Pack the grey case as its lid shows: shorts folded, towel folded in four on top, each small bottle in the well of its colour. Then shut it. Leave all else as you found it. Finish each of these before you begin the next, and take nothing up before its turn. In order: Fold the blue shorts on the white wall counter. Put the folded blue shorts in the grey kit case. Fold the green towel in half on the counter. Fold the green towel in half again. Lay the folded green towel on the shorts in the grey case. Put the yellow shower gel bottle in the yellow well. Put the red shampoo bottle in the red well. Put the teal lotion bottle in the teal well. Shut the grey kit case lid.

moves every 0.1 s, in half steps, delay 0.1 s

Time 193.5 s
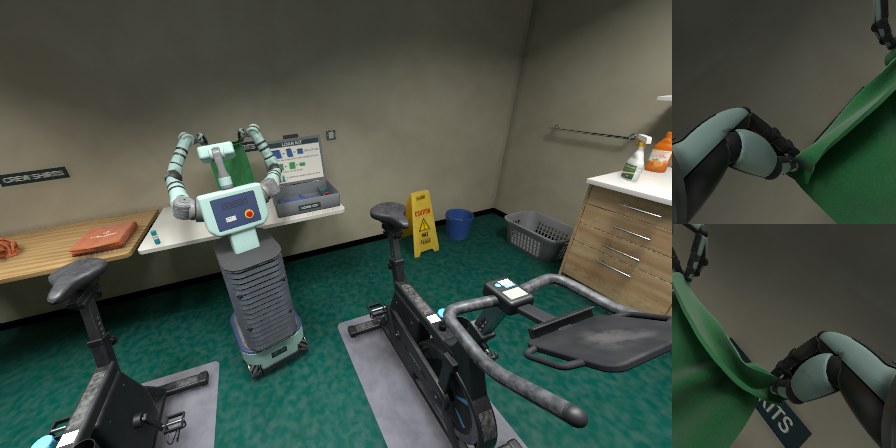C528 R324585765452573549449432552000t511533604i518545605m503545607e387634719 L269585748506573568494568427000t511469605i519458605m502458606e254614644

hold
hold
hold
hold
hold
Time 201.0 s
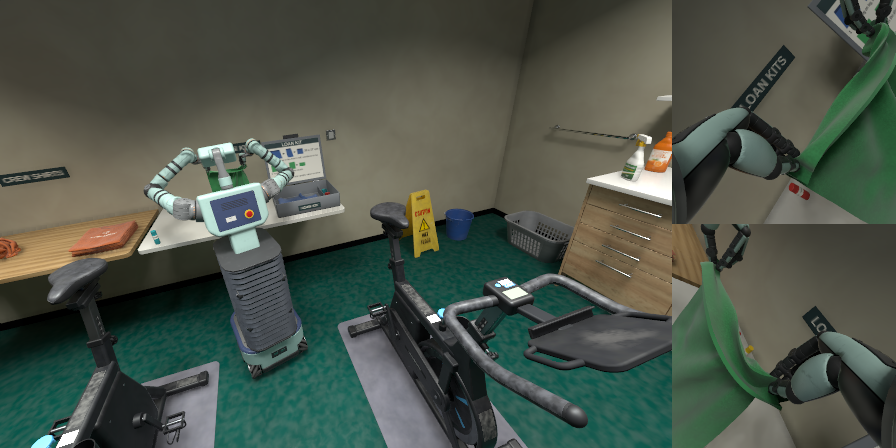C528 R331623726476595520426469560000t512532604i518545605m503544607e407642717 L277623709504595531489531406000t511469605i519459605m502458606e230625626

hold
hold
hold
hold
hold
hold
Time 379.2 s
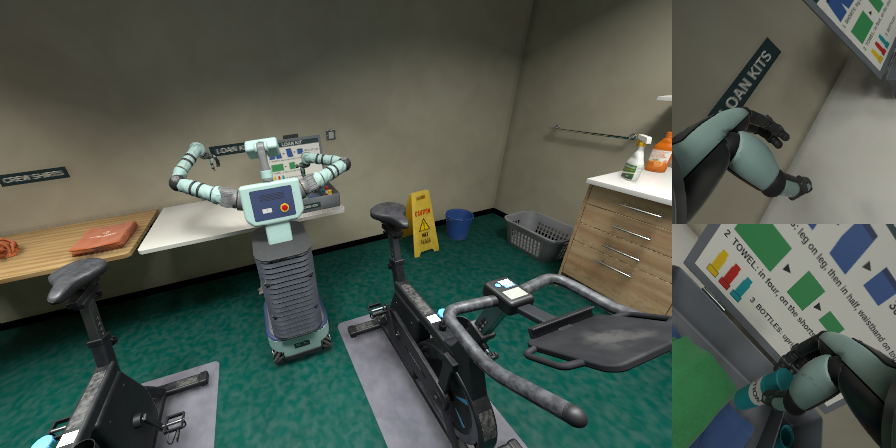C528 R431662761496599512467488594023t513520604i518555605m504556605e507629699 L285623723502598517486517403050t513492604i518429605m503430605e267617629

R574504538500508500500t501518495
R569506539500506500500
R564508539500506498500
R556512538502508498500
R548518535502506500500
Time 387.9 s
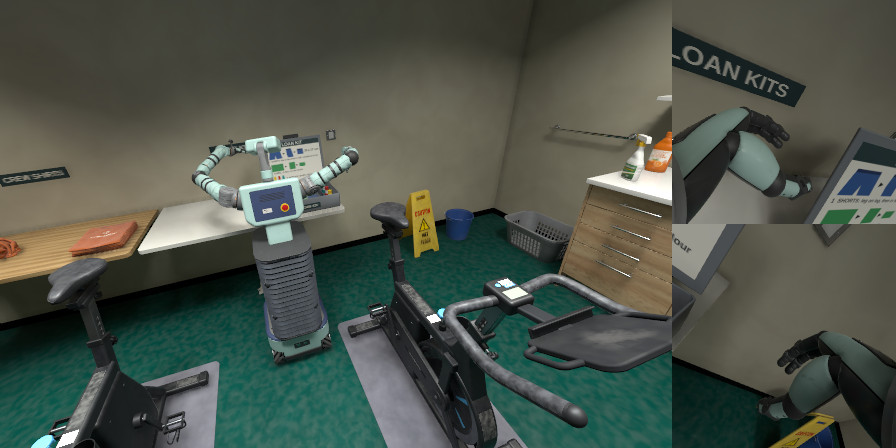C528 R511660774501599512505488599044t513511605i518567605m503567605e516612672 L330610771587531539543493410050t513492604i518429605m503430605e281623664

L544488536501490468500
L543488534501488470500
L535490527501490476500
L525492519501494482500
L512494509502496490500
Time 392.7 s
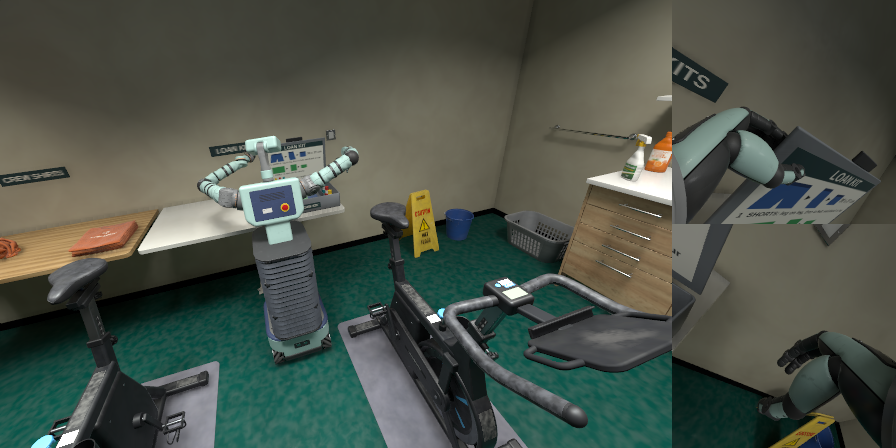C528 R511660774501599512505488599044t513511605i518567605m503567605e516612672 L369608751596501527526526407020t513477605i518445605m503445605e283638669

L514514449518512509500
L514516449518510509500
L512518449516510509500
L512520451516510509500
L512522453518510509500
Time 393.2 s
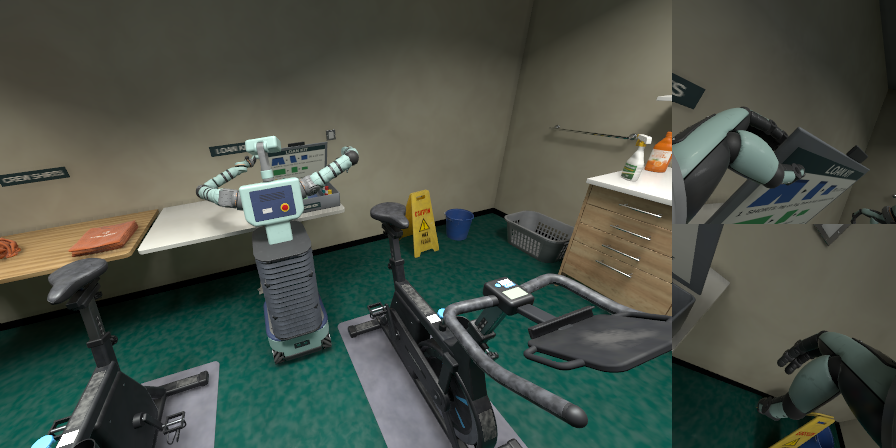C528 R511660774501599512505488599044t513511605i518567605m503567605e516612672 L373613737598506518514543411021t513477605i518444606m503444605e279646665

L514524453518510511500
L514526455516510511500
L512528455516510511500
L510528456516510511500
L510530458516510511500t500498499
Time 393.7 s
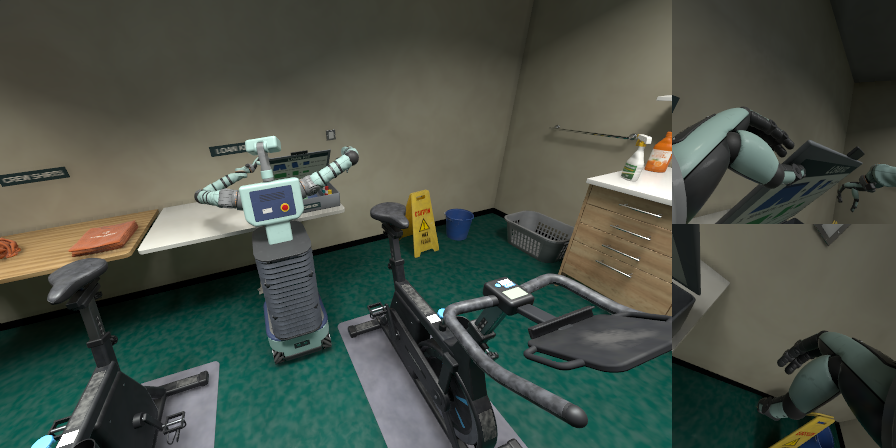C528 R511660774501599512505488599044t513511605i518567605m503567605e516612672 L377621724598514511501559419022t513478605i518444606m503444605e277652661

L510532460517508513500
L510534462517508513500
L510534462517508513500
L508536464517508513500
L507532470514506511500t500498500
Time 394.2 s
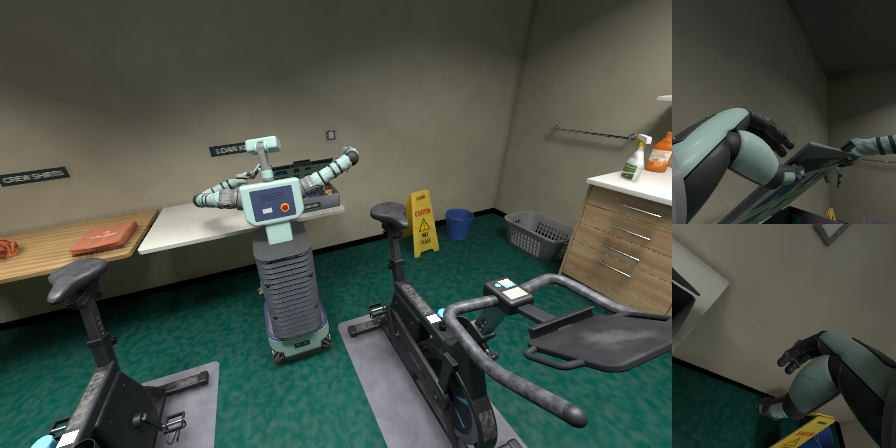C528 R511660774501599512505488599044t513511605i518567605m503567605e516612672 L380631713597524507488570430021t513478604i518444606m503444605e275657657

L505528476512504509500t500497500
L503518482508504508500
L501510488504504506500
hold
hold
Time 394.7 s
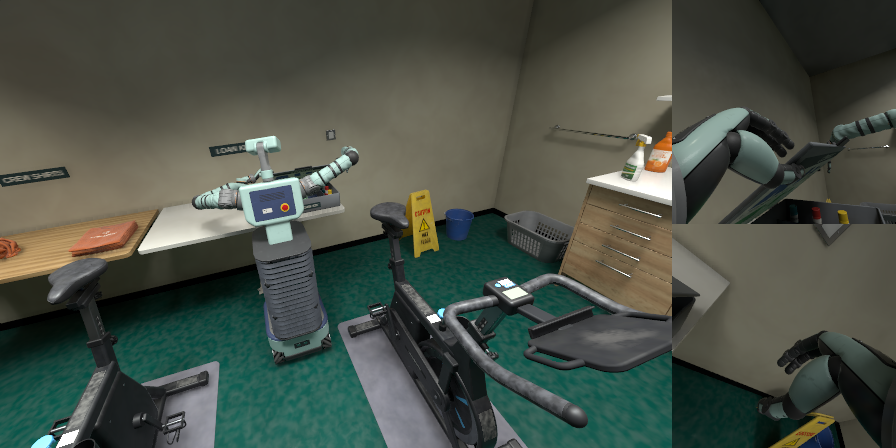C528 R511660774501599512505488599044t513511605i518567605m503567605e516612672 L382638708595531506479576438021t513477605i518444606m503444605e274658655

hold
E501509
Lt500497499 E505532
E511563
E515587
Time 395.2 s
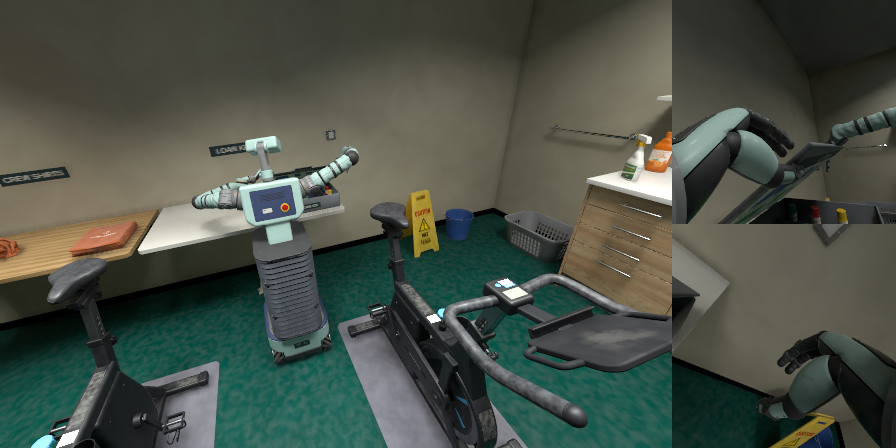C528 R511660774501599512505488599044t513511605i518567605m503567605e516612672 L382639708595531506479575438021t513477605i518444606m503444605e274658655

E517592
E514576
E508547
hold
hold
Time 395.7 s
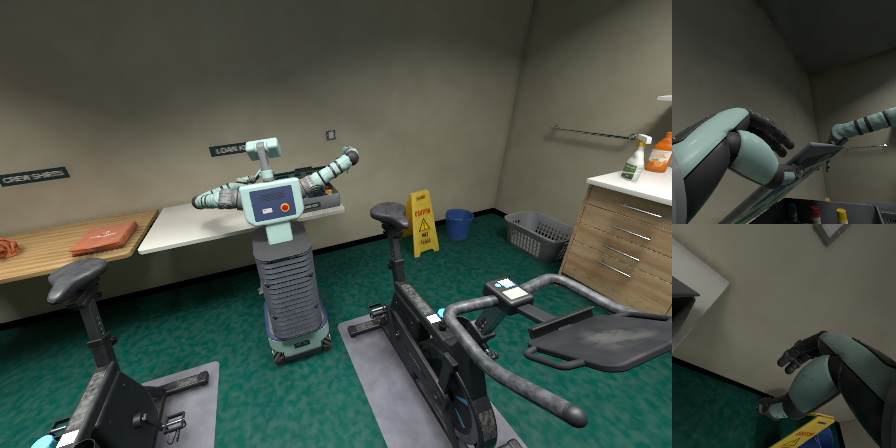C528 R511660774501599512505488599044t513511605i518567605m503567605e516612672 L382639708595531506479575438021t513477604i518444606m503444605e274658655

hold
hold
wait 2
L500506492504500502500
L501516486508502506500
L503524480512504508500
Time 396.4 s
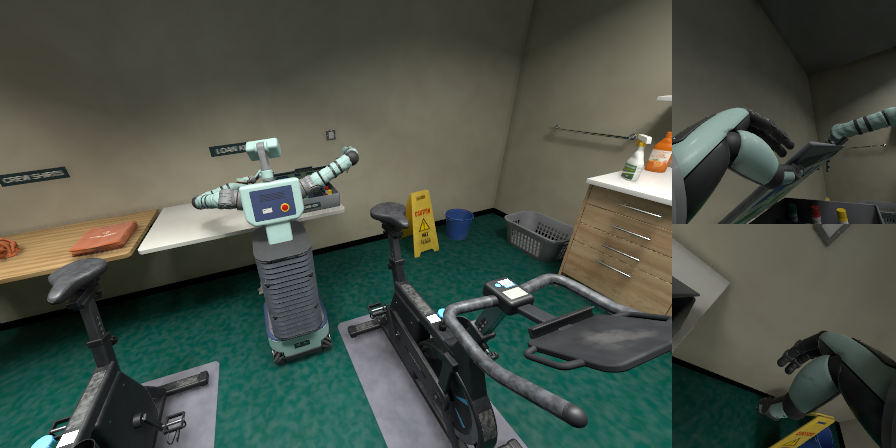C528 R511660774501599512505488599044t513511605i518567605m503567605e516612672 L382639707595532506478576439020t513477604i518444606m503444605e274659655

L505530476514504509500
L505534474514502509500
L505538474516500507500
L503542474518500505500
L503542476518500505500t500498500
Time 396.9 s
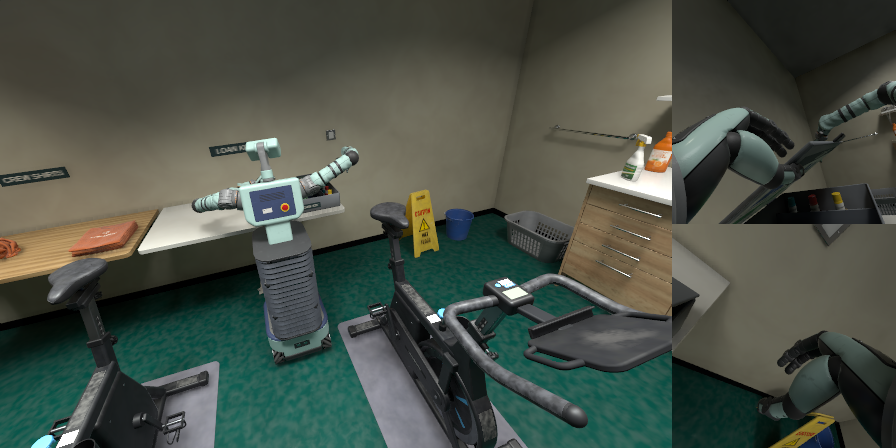C528 R511660774501599512505488599044t513511605i518567605m503567605e516612672 L384649701592538509471581449020t512477604i518444606m503444605e274664652

L503542478518502507500
L503542480516502507500
L503542482516500505500
L503538484516500505500
L501534486514500505500
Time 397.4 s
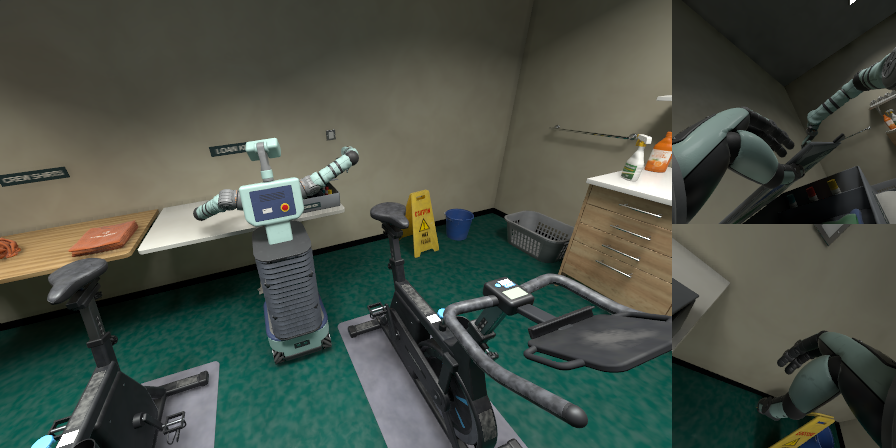C528 R511660774501599512505488599044t513511605i518567605m503567605e516612672 L385662696590540515467587464020t512477605i518444606m503444605e276675646

L501534488512500504500t501498500e509528484
L500530490512500504500e509526484
L498526492510500504500e507520486
L498524492508502504500t501497499
L498522492508502502500
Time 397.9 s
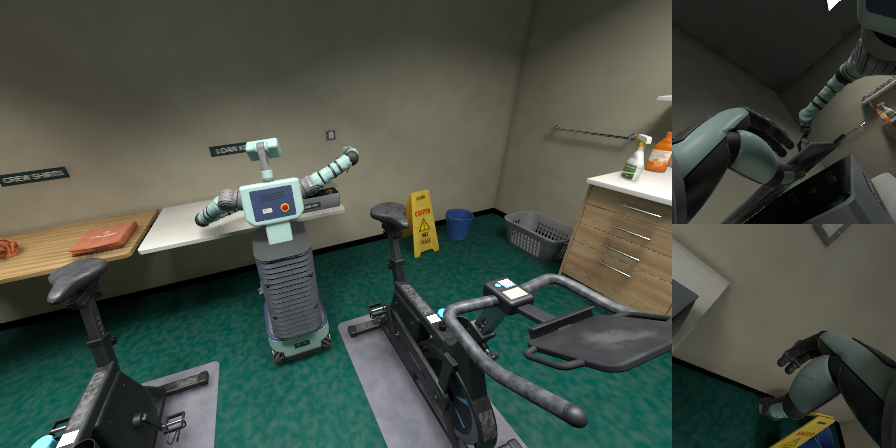C528 R511660774501599512505488599044t513511605i518567605m503567605e516612672 L386672694589542521464590474021t512477605i518444606m503444605e278683641

L498518494508500502500
L498516494508500502500
L498512496506500502500
L498508496504500502500
hold
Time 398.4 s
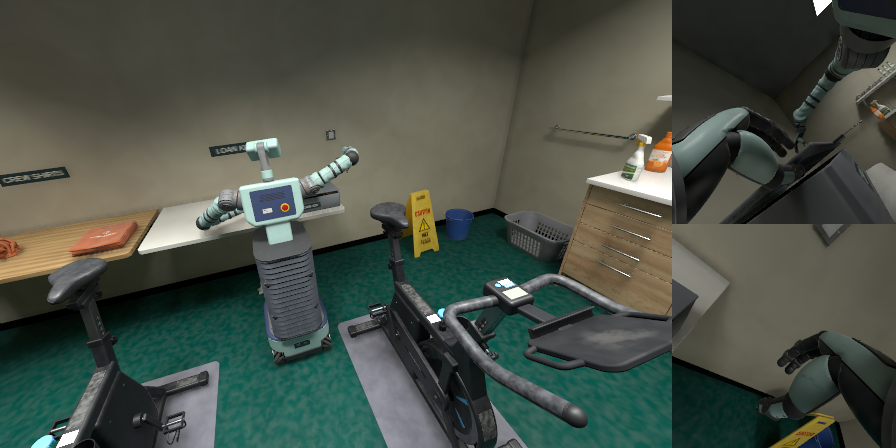C528 R511660774501599512505488599044t513511605i518567605m503567605e516612672 L386678693588542523462590481020t513477604i518444606m503444605e279687638

hold
hold
L496496496
L494498496
L492498496
L490498496
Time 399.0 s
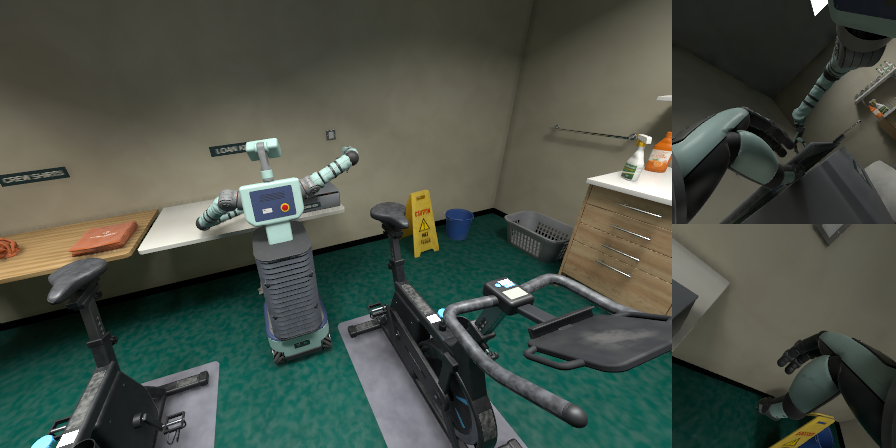C528 R511660774501599512505488599044t513511605i518567605m503567605e516612672 L385679693588542523461590482020t513477604i518444606m503444605e279687637

L488498494
L488498494
L488498496
L488498496t500499500
L488498494
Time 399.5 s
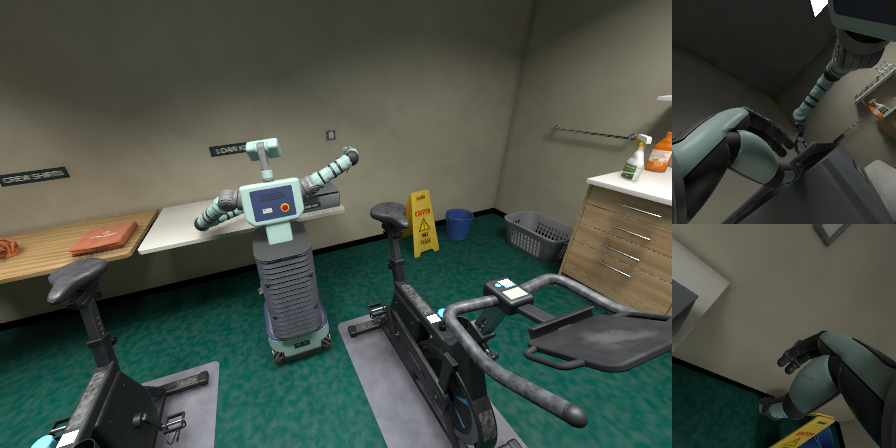C528 R511660774501599512505488599044t513511605i518567605m503567605e516612672 L383679692588542523461590482019t513476604i518444606m503444605e278687635

L488498494
L490498496t500499500
L490498496t500501500
L490498496
L490496496
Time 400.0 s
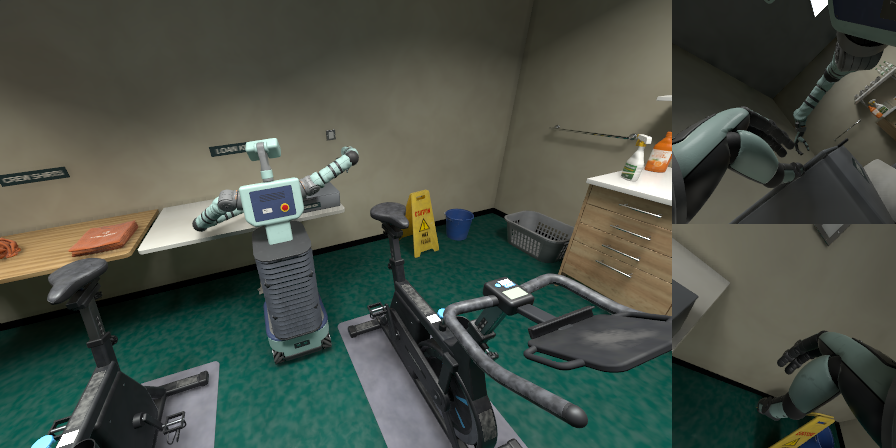C528 R511660774501599512505488599044t513511605i518567605m503567605e516612672 L380679692588542523461590481020t513476604i518444606m503444605e277686633

L492496496
L494498496
L496498496
hold
hold
Rt500498500i500502500m500502500 L484492497t500503500i500498500m500497500
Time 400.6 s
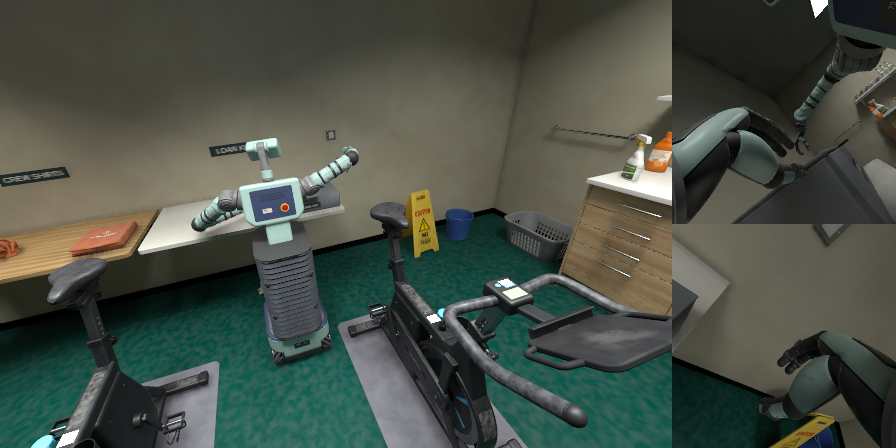C528 R511660774501599512505488599044t513511605i518567605m503567605e516612672 L379679691588542523461590482020t513477604i518444606m503444605e276685631

Rt500492500i500508500m500508500 L466486497t500508500i500492500m500492500
Rt500487500i500513500m500513500 L450480496500498500500t500513500i500487500m500487500
Rt500484499i500516499m500516500 L438476499498494504500t500517500i500484500m500484500
Rt500485499i500514499m500515500 L438472503496486510500t500518500i500483500m500483500
L442470508493480514500t500517500i500483500m500482500
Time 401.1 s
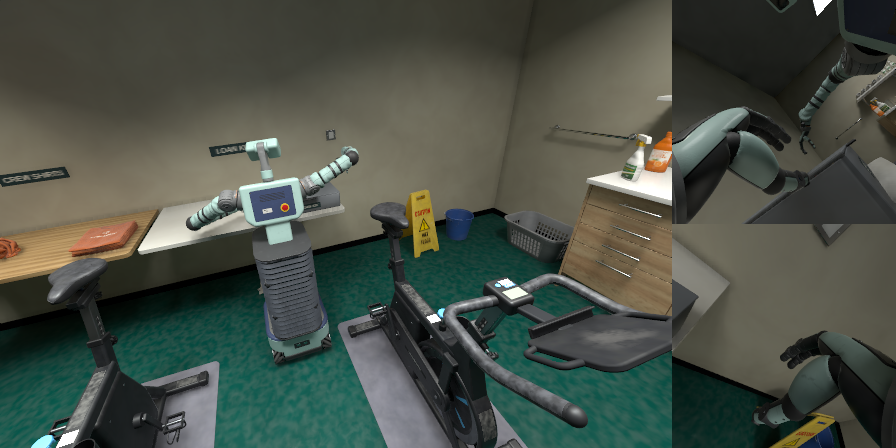C528 R511660774501599512505488599069t513499605i518581605m503580605e516612672 L368676691586544525460590480046t513489605i518431606m503431606e271679625

L443470512489476516500t500515498i500486498m500485499
L445468516489474518500i500492498
L447468520491474518500t500505499
L447468522491474518500m500498500
L447468524491474518500
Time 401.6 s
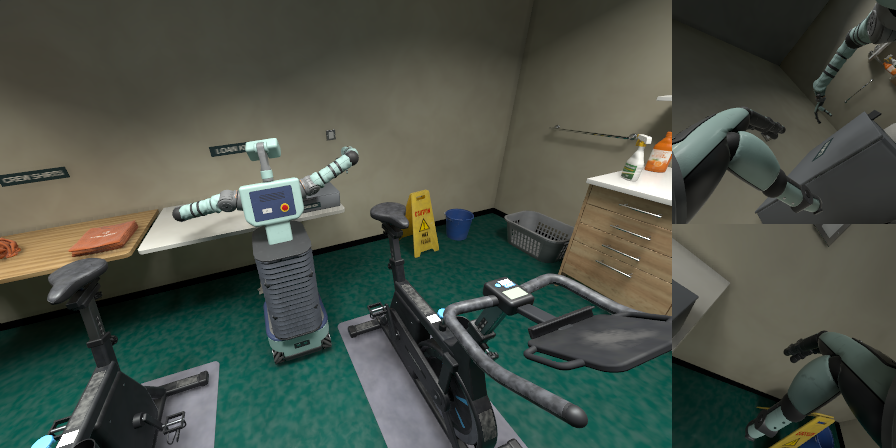C528 R511660774501599512505488599081t513490603i518589604m503590605e516612672 L352668696571560538453580462081t513510603i518414605m503411605e263657616

L449468526491474518500
L449468528489474518500
L451470526491476518500
L463476516493482514500
L476482509496488508500
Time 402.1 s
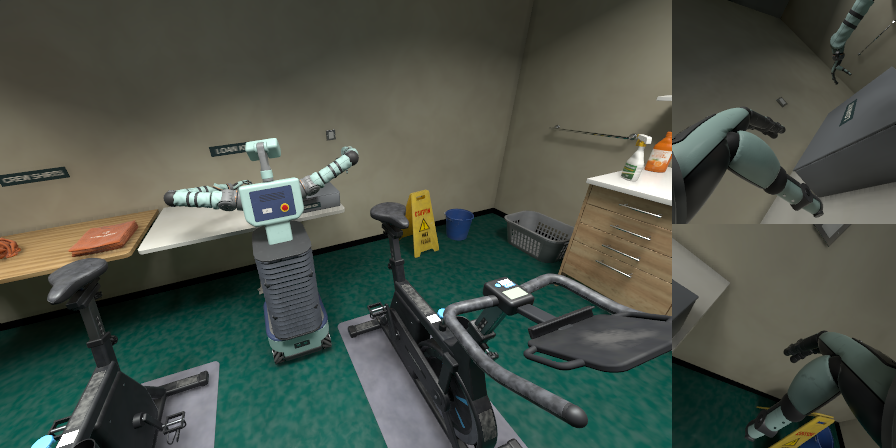C528 R511660774501599512505488599081t513490603i518589604m503590605e516612672 L337661704549574546452567444081t513510603i518414605m503410605e262632613

L482488507498490506500
L482488505498490506500
L482488505498492506500
L482488507498492506500
L482488507496492506500
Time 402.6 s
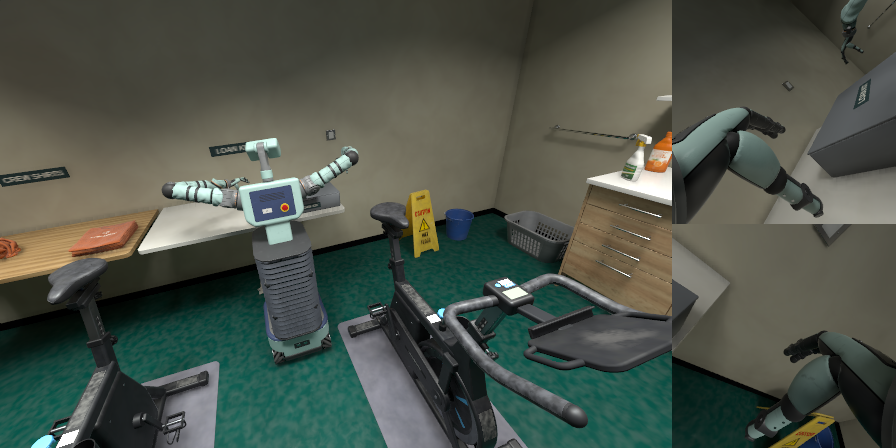C528 R511660774501599512505488599081t513490603i518589604m503590605e516612672 L331658708539578548454562437081t513510603i518414605m503410605e265621612

L484488505496492506500
L484488503496492506500
L488492501498494506500
hold
hold
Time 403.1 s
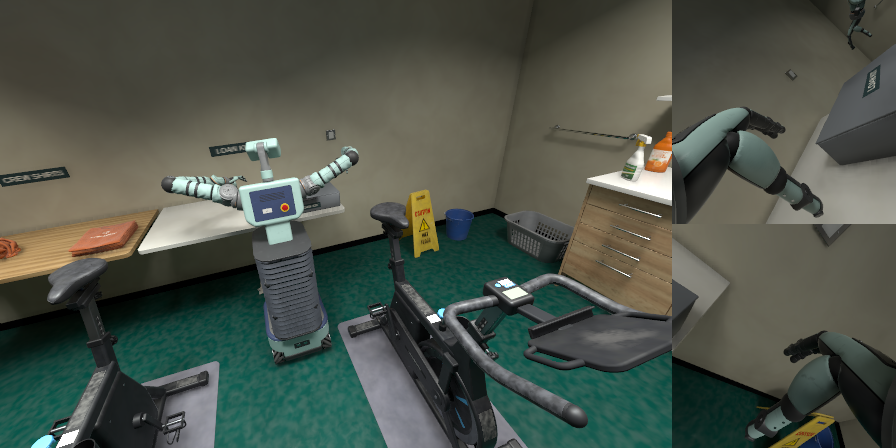C528 R511660774501599512505488599081t513490603i518589604m503590605e516612672 L326655710532582548455558432081t513510603i518414605m503410605e267613611

hold
hold
hold
hold
hold
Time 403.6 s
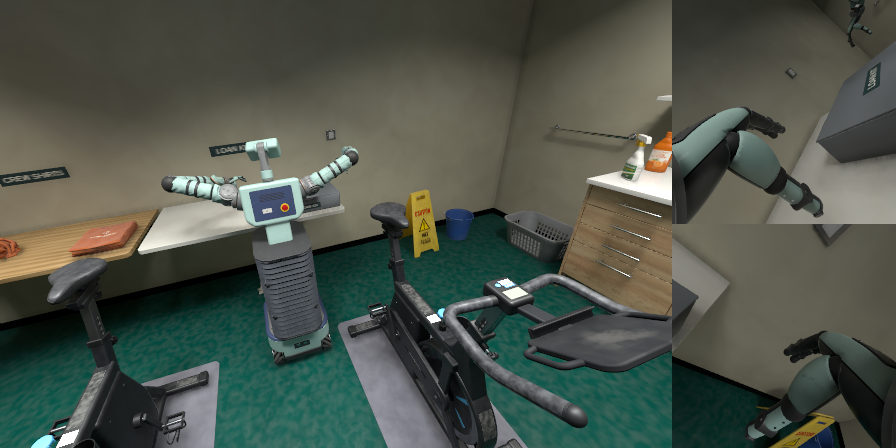C528 R511660774501599512505488599081t513490603i518589604m503590605e516612672 L326656710531582548455557432081t513510603i518414605m503410605e267612612

hold
hold
hold
hold
hold
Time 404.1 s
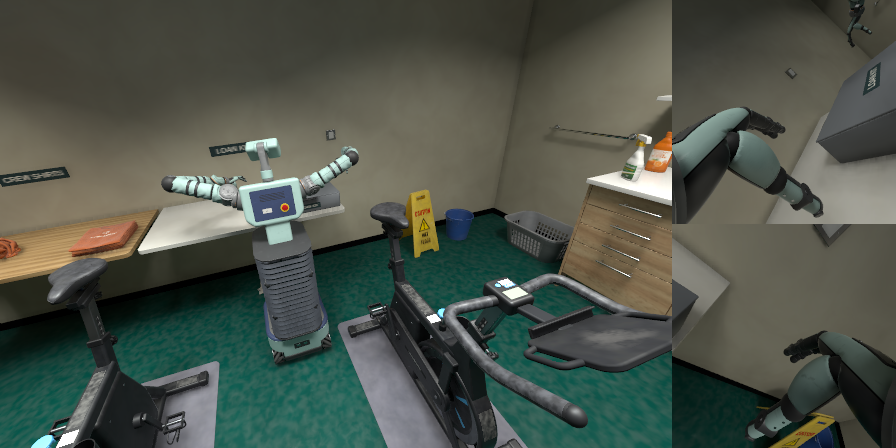C528 R511660774501599512505488599081t513490603i518589604m503590605e516612672 L326656710531582548455557432081t513510603i518414605m503410605e267612612

done
